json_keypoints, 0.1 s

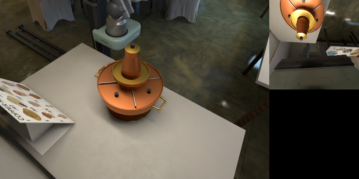R 376 -333 1169, 49 12 -86, -24 97 0, 30. Base. Camera 709 -803 1456, -31 53 -79, 82 57 6
{"arm": {"points": [317.4, -347.4, 1272.8, 381.9, -357.0, 1169.0, 370.0, -308.7, 1169.1]}, "base": [0.0, 0.0, 0.000]}

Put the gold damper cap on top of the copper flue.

{"arm": {"points": [311.4, -341.6, 1272.9, 375.6, -350.6, 1168.9, 363.6, -302.4, 1169.2]}, "base": [0.2, 0.1, 0.000]}
